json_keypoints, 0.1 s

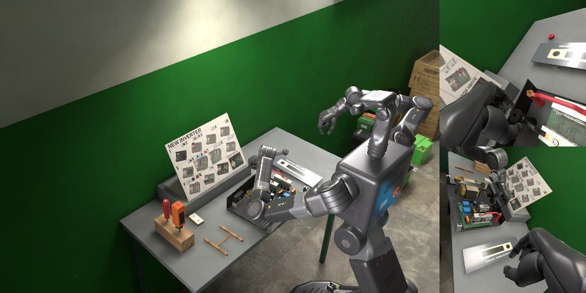R 369 -299 272, 0 0 -100, 71 71 0, 7, tips 15 31 124, 15 62 125, 6 43 74, -10 40 66, -21 39 60. L 517 16 109, 0 0 -100, -88 47 0, 17, tips 14 -24 125, 15 -69 125, 6 -43 74, -10 -40 66, -22 -39 59. Base. Camera -477 1252 1375, 59 -57 -57, -70 -71 -1
{"right": {"points": [369.4, -299.0, 391.9, 359.6, -308.6, 271.9, 378.5, -289.6, 271.8], "thumb": [15.2, 31.2, 124.4], "index": [15.4, 62.4, 125.1], "middle": [6.2, 43.5, 74.3], "ring": [-10.1, 40.3, 66.0], "little": [-21.2, 39.3, 59.8]}, "left": {"points": [516.8, 15.6, 228.7, 500.3, 24.3, 108.7, 533.3, 6.7, 108.7], "thumb": [14.4, -24.0, 124.7], "index": [15.0, -69.4, 125.4], "middle": [6.4, -43.3, 74.1], "ring": [-9.8, -39.8, 65.6], "little": [-21.5, -39.0, 59.3]}, "base": [0.0, 0.0, 0.000]}

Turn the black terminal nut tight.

{"right": {"points": [369.4, -298.9, 391.8, 359.5, -308.6, 271.9, 378.6, -289.4, 271.8], "thumb": [15.3, 30.8, 124.4], "index": [15.3, 62.7, 125.1], "middle": [6.1, 43.5, 74.4], "ring": [-10.2, 40.9, 65.4], "little": [-20.9, 39.4, 59.9]}, "left": {"points": [517.2, 15.5, 229.0, 501.6, 23.8, 109.0, 532.9, 7.0, 109.0], "thumb": [14.9, -27.0, 124.7], "index": [14.9, -66.7, 125.4], "middle": [6.1, -43.6, 73.6], "ring": [-9.8, -39.9, 65.7], "little": [-21.3, -39.0, 59.3]}, "base": [0.1, 0.0, 0.000]}
